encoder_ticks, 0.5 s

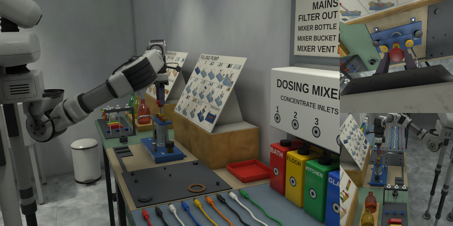R joints 32 114 -78 97 -64 98 -110, 688 179 222, 0 0 -100, -1 -100 0, 38. Torso joints 549. Base. Camera 315 -1135 485, 29 93 -23, 95 -31 -5
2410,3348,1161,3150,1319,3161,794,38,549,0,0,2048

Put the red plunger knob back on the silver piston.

2409,3337,1148,3158,1308,3150,796,0,548,0,0,2048
